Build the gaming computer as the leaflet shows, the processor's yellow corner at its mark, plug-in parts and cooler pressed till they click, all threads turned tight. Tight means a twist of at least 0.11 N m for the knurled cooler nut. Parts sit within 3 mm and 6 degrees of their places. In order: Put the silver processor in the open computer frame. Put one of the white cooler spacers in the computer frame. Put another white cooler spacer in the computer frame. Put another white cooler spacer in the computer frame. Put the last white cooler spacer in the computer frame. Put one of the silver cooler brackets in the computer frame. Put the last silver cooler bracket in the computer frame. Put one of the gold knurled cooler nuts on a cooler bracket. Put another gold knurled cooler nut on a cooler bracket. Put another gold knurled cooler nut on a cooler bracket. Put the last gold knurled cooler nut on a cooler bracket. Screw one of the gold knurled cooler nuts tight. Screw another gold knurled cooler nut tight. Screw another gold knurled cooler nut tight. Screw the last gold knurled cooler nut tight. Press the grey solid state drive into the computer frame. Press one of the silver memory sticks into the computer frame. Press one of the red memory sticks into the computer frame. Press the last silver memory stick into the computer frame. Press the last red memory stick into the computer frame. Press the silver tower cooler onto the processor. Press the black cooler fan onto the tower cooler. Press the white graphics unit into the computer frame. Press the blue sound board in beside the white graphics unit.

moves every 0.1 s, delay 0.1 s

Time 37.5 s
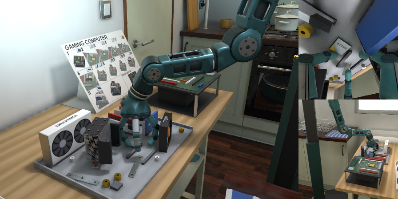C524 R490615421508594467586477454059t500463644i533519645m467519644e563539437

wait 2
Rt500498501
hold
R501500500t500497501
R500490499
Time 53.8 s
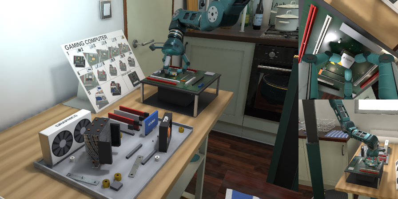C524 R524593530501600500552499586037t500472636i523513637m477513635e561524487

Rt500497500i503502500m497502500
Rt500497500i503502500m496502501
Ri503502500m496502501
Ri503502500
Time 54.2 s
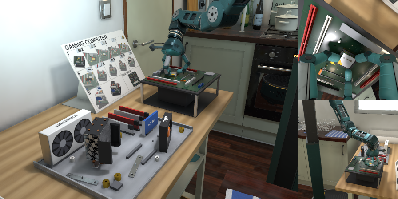C524 R524593530501600501551499586042t500469636i525514637m475514635e561524487

Rm497502501
Rm497502502
R501498502
R501493501m497502501
R500491501i500500501
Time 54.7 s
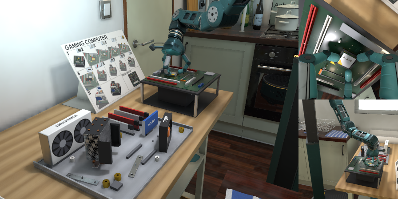C524 R524592530500600501551499586047t500468636i528516636m472516637e561524486

R500494501i499499500
hold
Rm502499500
Rm502499499
R500503500
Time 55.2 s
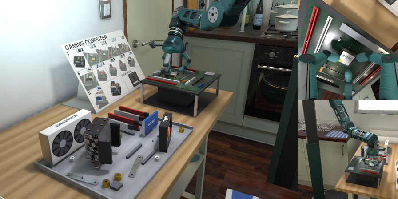C524 R524590530500600500551500586047t500468636i527515637m471517637e561524486

R499508500i501501500
R498509500
Rm500500501
hold
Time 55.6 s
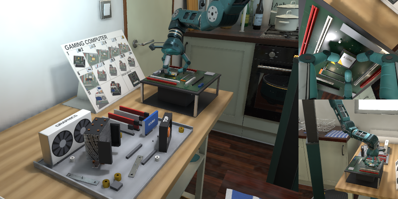C524 R524593530501600500551499586047t500468636i528516637m473516635e561524487

hold
hold
Rt500504500i496498500m504498500
hold
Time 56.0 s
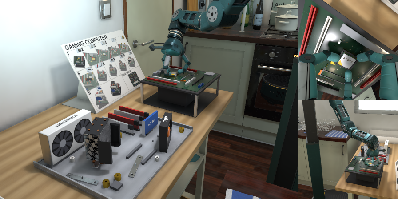C524 R524593530501600500551499586047t500468636i527516636m472516636e561524487

Ri496498500m504498500
Rt500505500i496498500m504498500
Ri496498500m504498500
Ri496498500m504498500
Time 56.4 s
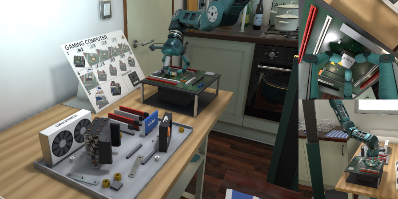C524 R524593530500600500551499586038t500474636i523513636m475514636e561524487

Rt500499499i499499499m501499499
Rt500501498i496498497m504498497
Rt500502498i495497497m505497497
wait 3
R501501501
hold
hold
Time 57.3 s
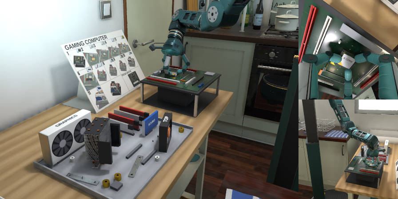C524 R524593530500600501551499586037t500473636i523513636m476514636e561524487

hold
hold
R502501501
hold
hold
R502501501
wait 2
R503501501
R504501501
hold
R503501501499500500500
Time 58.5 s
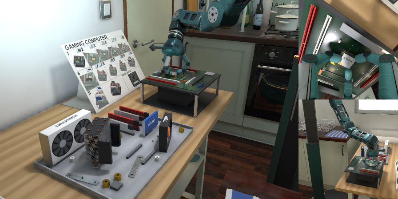C524 R524593530500600501551499586037t500473636i523513637m477514636e562524486

hold
hold
R503501500
R504501500
hold
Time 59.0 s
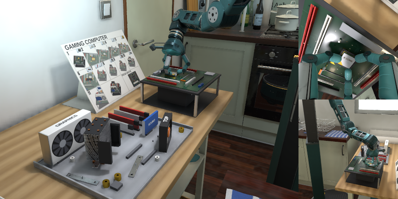C524 R524593530500600500552500586037t500473636i523514637m477513636e562524486

Rm503498499
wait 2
Rt500502499i497498498m501499499
Rt500500499i499500500m500500499
Rt500499500i501500500m499501500
Rt500498500i501501500m498501500
Rt500497500i502501500m497502500
Rt500496500i503502500m496502500
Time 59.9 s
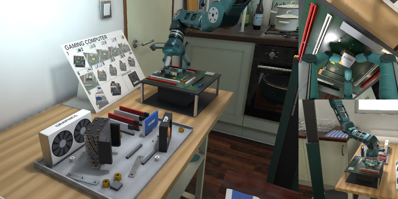C524 R525593530500600500551500586039t500472636i525514636m477513635e562524486

Rm496502501
Ri503502501m496502501
Ri503502501
hold
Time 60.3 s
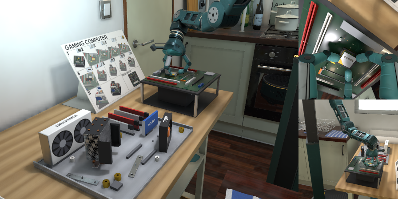C524 R525593530500600500551500586045t500468636i526515636m473515636e562524486

R501497501i504502502
R501492501
R501491502m501499500
R501494501
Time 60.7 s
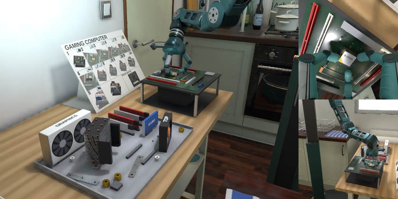C524 R525591530500600500551500586049t500468636i529517637m472516636e562525486

hold
Ri499499499
Ri498499499
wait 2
R499500500
hold
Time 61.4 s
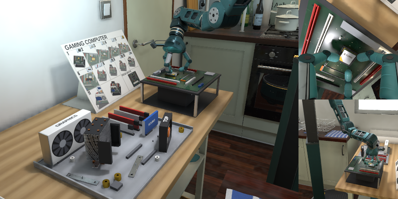C524 R525590530500600500551500586047t500468636i528516637m473516636e562525486

hold
hold
R490491506501501500500t500505501i495497500m505497501
R478482511503502499500t500510501i490494500m509495501
R462480505504503499500t500510500i489494500m510494500
